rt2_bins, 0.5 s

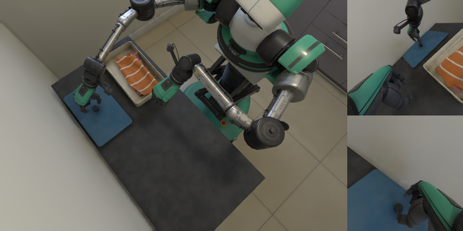R 726 -238 73, -1 0 -100, 100 4 -1, 30, tips 15 16 124, 15 78 125, 6 44 74, -10 40 66, -22 39 60. L 476 -45 153, 0 0 -100, -99 15 0, 17, tips 15 -24 124, 15 -69 126, 7 -43 74, -10 -40 66, -21 -39 59. Base. Camera 675 260 936, -22 -26 -94, -78 63 1

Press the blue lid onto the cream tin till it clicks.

0 128 125 115 128 128 128 181 128 131 128 128 126 128 128 128 128 128 128 128 128 128 128 128 128 128 128 128 128 210 128 128 128 128 128 128 128 128 128 128 128 128 128 128 128 128 128 128
